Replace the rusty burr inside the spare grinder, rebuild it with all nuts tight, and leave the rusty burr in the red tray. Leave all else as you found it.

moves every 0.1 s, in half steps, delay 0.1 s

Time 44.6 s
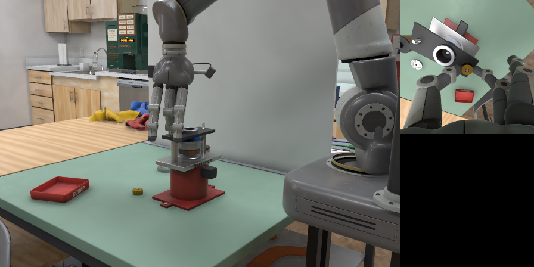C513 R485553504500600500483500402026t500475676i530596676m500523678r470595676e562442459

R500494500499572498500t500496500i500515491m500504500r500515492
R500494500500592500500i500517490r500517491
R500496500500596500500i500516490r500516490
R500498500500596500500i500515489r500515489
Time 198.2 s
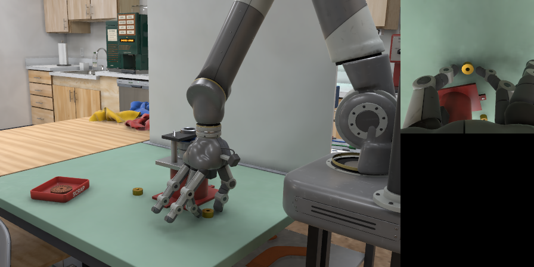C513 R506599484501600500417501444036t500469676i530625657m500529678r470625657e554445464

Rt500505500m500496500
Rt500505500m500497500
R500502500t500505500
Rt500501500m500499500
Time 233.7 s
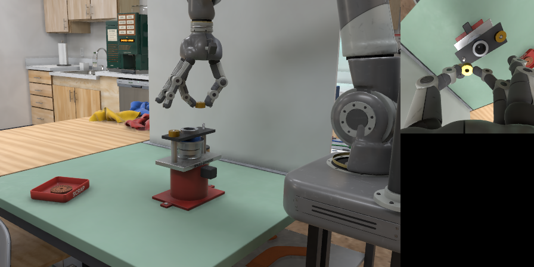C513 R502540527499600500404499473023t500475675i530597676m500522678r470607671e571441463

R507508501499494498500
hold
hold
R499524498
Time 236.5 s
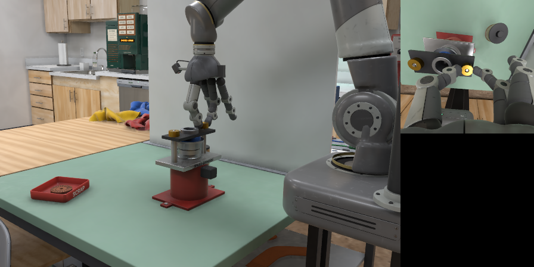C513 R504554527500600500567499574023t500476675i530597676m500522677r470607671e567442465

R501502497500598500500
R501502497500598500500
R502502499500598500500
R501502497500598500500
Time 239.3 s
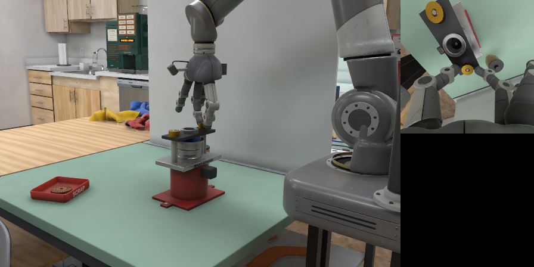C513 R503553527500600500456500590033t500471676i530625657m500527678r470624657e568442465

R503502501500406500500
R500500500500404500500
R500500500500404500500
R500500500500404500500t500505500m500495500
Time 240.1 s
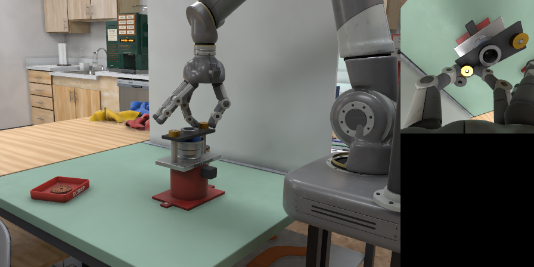C513 R504554527500600500405500470025t500475676i530625657m500523678r470624657e569442466

R500500500499498498500t500506498i500493506m500491497r500496503
Rt500509497m500486495r500493506
Ri500492506r500492506
R500498500501508502500t500511496i500492506m500484494r500492506
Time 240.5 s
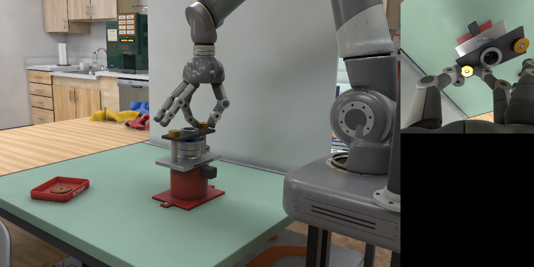C513 R504554527500600500406500467021t500476675i530619662m500521677r470620661e568442466

R500498500501542502500t500518493i500492506m500473488r500492506
R500498500500578500500t500521492i500492505m500470486r500492505
R501498502500594500500i500492505m500470486r500492505
R500498500500598500500i500492505r500492505
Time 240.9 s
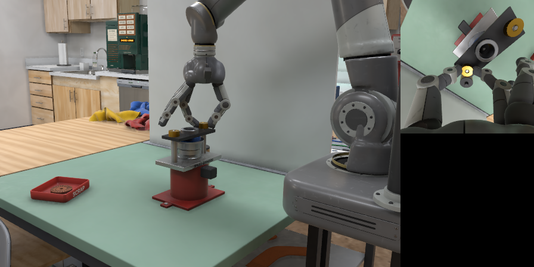C513 R504554527500600500400500507020t500477675i530609669m500520677r470609669e569442466

R500498500500598500500t500518493i500492505m500472488r500492505
R501498502500598500500i500492505r500492505
R500496500500596500500t500517493i500494503m500473488r500494503
R502498499500596500500
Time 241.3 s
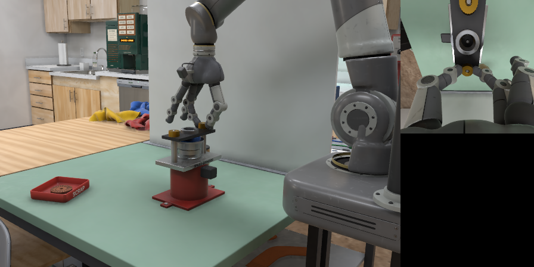C513 R503554527500600500432500573020t500478675i530600674m500520677r470600674e568442466

R502498499500596500500t500516494m500474489
R502496499500596500500i500498501r500497501
R502498499500598500500
R502498499500598500500
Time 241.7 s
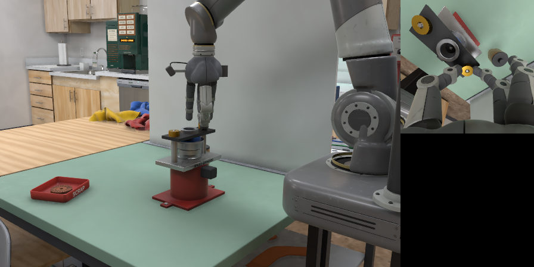C513 R503554527500600500499500600020t500477675i530597676m500520677r470596676e568442465

R502498499498598501500
R502498499498596501500i500499500m500475489
R502496499500596500500t500515494
R501496497500598500500i500499500m500476490
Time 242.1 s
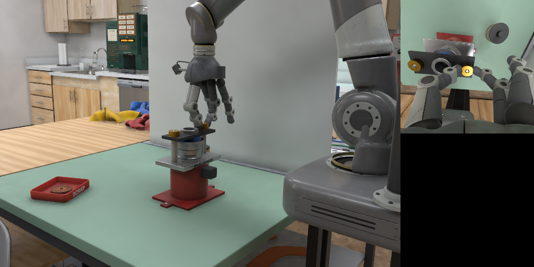C513 R503554527500600500567500574020t500477675i530595676m500520677r470595676e567442465

R501498497500596500500
R501498497500596500500
R501496497500598500500
R501496497500598500500
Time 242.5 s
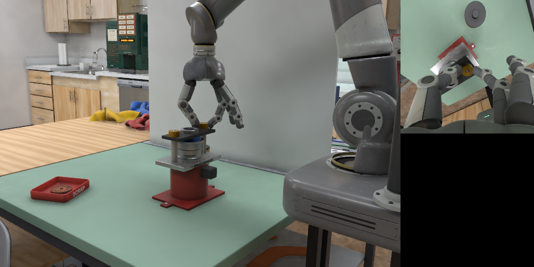C513 R504554527500600500600500508020t500477675i530594676m500520677r470595676e567442465

R501498497500596500500
R501498497500596500500t500509497m500486495
R499496498500596500500t500501500m500499500
R499498498500590500500t500499500m500501500
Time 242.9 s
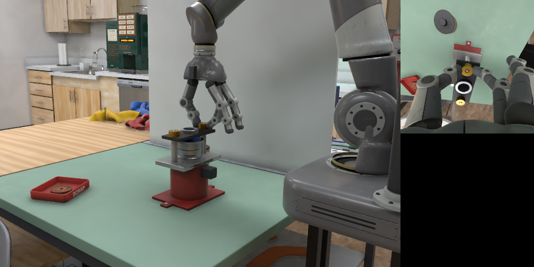C513 R504554527500600500579500439021t500477675i530594676m500521677r470595676e566442464

R499498498500552500500t500498500m500502500
R499498498500506500500t500497499m500503499
R500498500500456500500t500497499
R502500499500420500500m500502500
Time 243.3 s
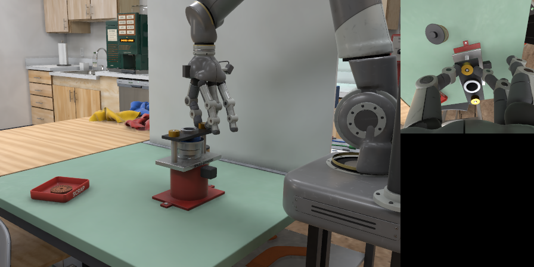C513 R503554527500600500561500421027t500474675i530594676m500524677r470595676e566442464

R502500499500406500500t500498500i500513494m500502500r500512494
R500496500500404500500t500498501i500517491m500502501r500519489
R500492500500404500500i500517490r500520488
R501494502500404500500i500514490m500502501r500516489
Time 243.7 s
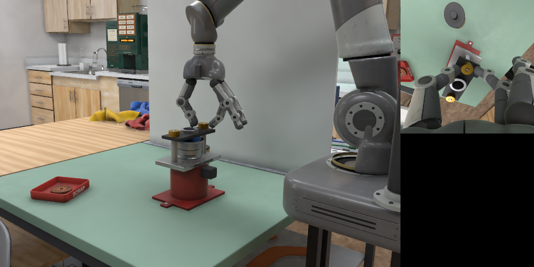C513 R504553527500600500598500480031t500472675i530607670m500526678r470608669e567442464

R500496500500404500500i500514490m500501500r500512491
R500498500500404500500i500511491r500508493
R500500500500404500500i500507494
R500500500500404500500
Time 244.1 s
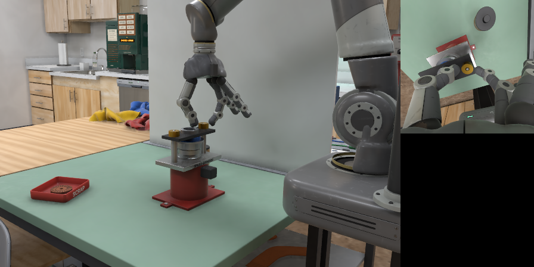C513 R504552527500600500586500552033t500471676i530622659m500527678r470623659e568442464

R500500500500404500500r500502499
R500500500500404500500
R502500499500404500500
R500500500500404500500
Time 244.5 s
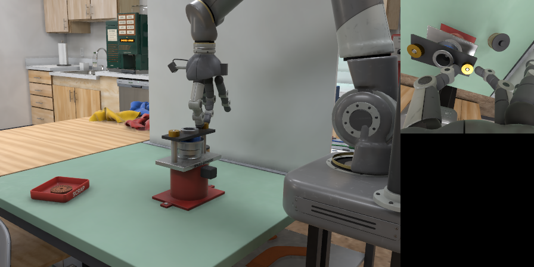C513 R504553527500600500528500596033t500471676i530624657m500527678r470625657e568442465

R500502500500404500500
R500506500500406500500
R500508500500404500500
R501504502500404500500
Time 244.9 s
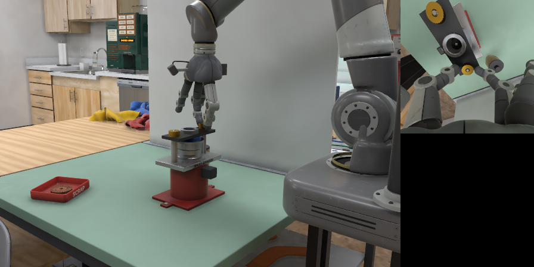C513 R504553527500600500456500590033t500471676i530624657m500527678r470625657e568442465

R500502500500404500500
R500500500500404500500
R500500500500404500500
R500500500500406500500t500505500m500495500
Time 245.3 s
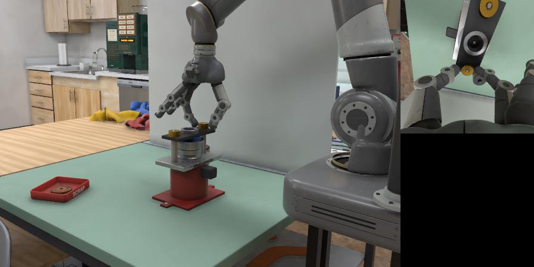C513 R504554527500600500407500536033t500471676i530624657m500527678r470625657e568442466

R501500502502406499500
R500500500502410499500t500505500
R500500500500444500500t500501500m500499500
R500500500t500508497i500498502m500488496r500497502
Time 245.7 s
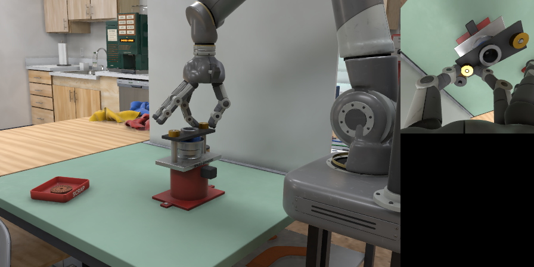C513 R504554527500600500405500470026t500475676i530624657m500523678r470625657e569442466

Rt500517493i500493505m500474489r500494505
Rt500525489i500493506m500463481r500493506
R500498500500508500500t500523490i500492506m500466483r500492506
R500498500500542500500t500524490i500492506m500466483r500492506
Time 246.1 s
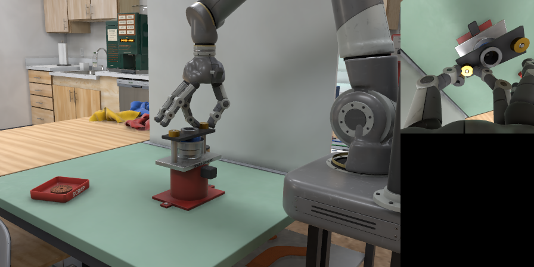C513 R504554527500600500405500468022t500476675i530618662m500521677r470619662e569442466

R500496500500578500500i500492506r500492506
R500496500500594500500i500492505m500465483r500492505
R501496502500596500500i500492505r500492505
R500496500500596500500i500492505r500492505
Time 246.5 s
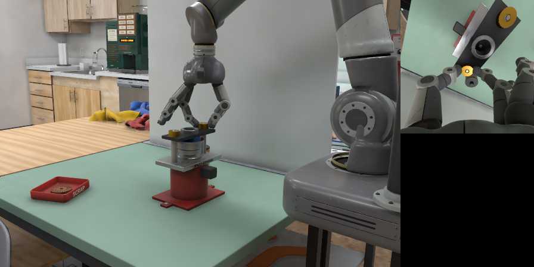C513 R504554527500600500403500525021t500477675i530609669m500521677r470609669e568442466

R502496499500598500500t500523491i500492505m500466484r500492505
R502496499500598500500i500492504r500492504
R502496499500596500500
R503498501500596500500t500521491i500495502m500467484r500496502
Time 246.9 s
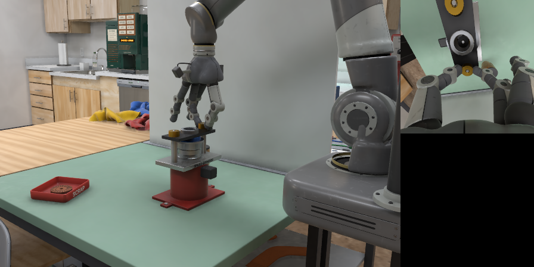C513 R503554527500600500446500584021t500477675i530599674m500522677r470599674e568442466

R502498499500598500500t500520492i500496502m500468485r500496501
R502498499500598500500t500519492m500469486r500497501
R502498499500598500500
R502498499500596500500m500470487
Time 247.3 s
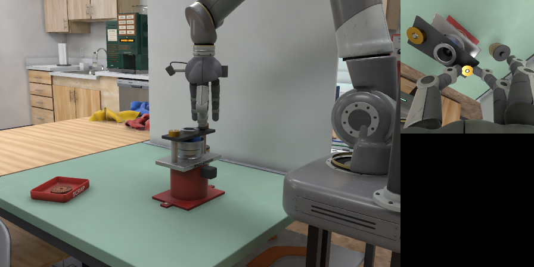C513 R503554527500600500518500598022t500477675i530595676m500522677r470595676e567442465

R502498499500596500500
R502498499500598500500t500518493
R502498499500598500500
R502498499500596500500m500471487
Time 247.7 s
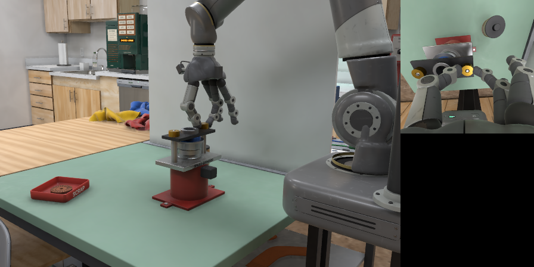C513 R503554527500600500580500560022t500477675i530594677m500522678r470595676e567442465

R502498499500596500500
R501498497500598500500t500515494m500475490
R501498497500598500500t500506498m500489497
R501498497500596500500t500499500m500501500
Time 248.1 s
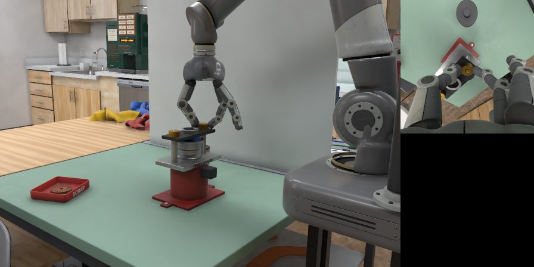C513 R504554527500600500599500490022t500477675i530594677m500522678r470595676e567442464

R501498497500576500500t500498500m500502500
Rt500498500m500503500
R500496500500486500500t500497500m500504500
R501494502500440500500m500503500
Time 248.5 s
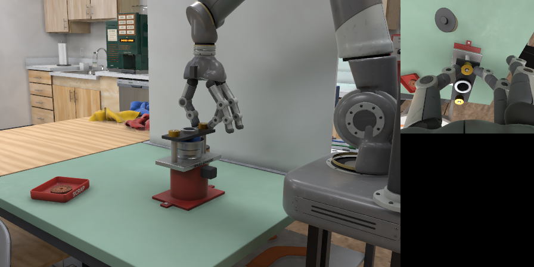C513 R504554527500600500587500451028t500473676i530594677m500524678r470595676e567442464

R500494500500412500500
R500494500500404500500i500515492m500501500r500514493
R500496500500404500500t500499500i500520489m500501500r500517491
R500498500500404500500i500520488r500517490
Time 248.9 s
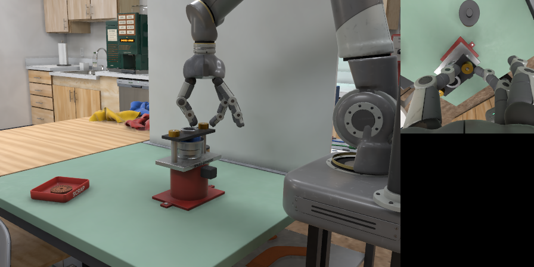C513 R504553527500600500599500514032t500472676i530601673m500527678r470601673e567442464

R500500500500404500500t500499500i500516489r500516489
R500500500500404500500i500512491r500513490
R502500499500404500500i500508493r500510492
R500500500500404500500r500506495
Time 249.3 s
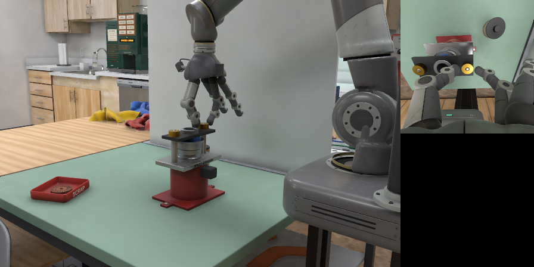C513 R504553527500600500564500577033t500471676i530622659m500527678r470620661e568442465

R500500500500404500500i500503497
R500500500500404500500i500503497
R502502499500404500500i500503497
R500504500500404500500i500503497
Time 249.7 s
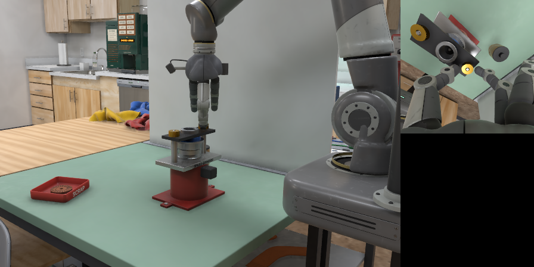C513 R504553527500600500495500600033t500471676i530621661m500527678r470625657e568442465

R500506500500406500500i500503497
R501506502500406500500i500503497
R500504500500404500500
R500502500500404500500i500503497
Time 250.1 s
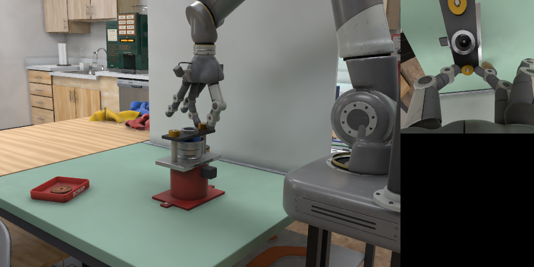C513 R504554527500600500429500571033t500471676i530618662m500527678r470625657e568442466

R500500500500404500500i500503497
R501500502500404500500t500505500i500507494m500495500
R501500502500404500500t500501500
R500500500500406500500
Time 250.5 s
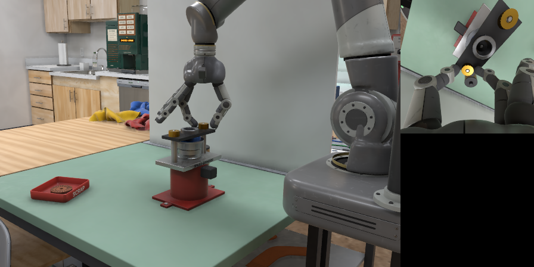C513 R504554527500600500400500504031t500471676i530619662m500525678r470625657e569442466

R500500500500438500500t500503499m500496499
R500500500500476500500t500515495i500499501m500480492r500495504
Rt500525490i500495505m500465483r500493506
Rt500528488i500491508m500459478r500493506
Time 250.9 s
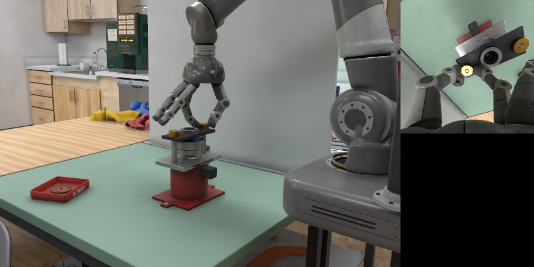C513 R504554527500600500406500466022t500476675i530623658m500521677r470622659e569442466

R500498500500504500500t500525489i500491507m500461479r500492506
R500498500500534500500t500525489i500492506r500492506
R500496500500574500500t500524490i500492506m500462481r500492506
R502496499500594500500i500492505m500463481r500492505
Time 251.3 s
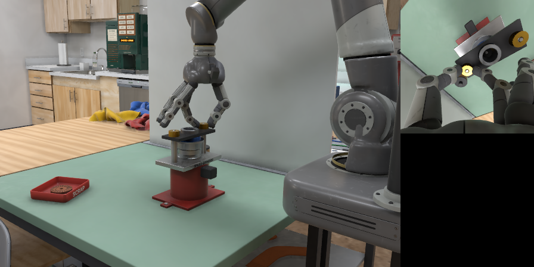C513 R504554527500600500401500485020t500477675i530613667m500520677r470613666e569442466

R502496499500596500500t500523491m500464482r500492505
R502496499500596500500t500522491i500497502r500492505
R502496499500598500500t500521491i500495503m500465483r500492505
R502496499500596500500m500467484r500493504
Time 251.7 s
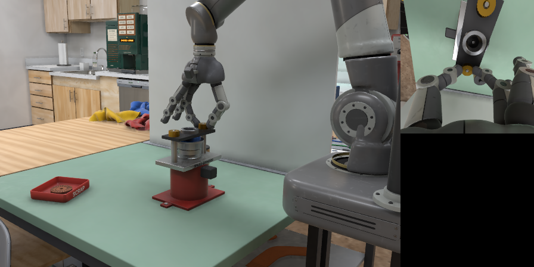C513 R504554527500600500417500556020t500477675i530607671m500521677r470604672e568442466

R502496499500596500500t500520492i500497501r500496502
R502496499500598500500t500519492i500498501m500468485
R502496499500598500500i500498501r500498500
R502496499500596500500i500496502m500469486
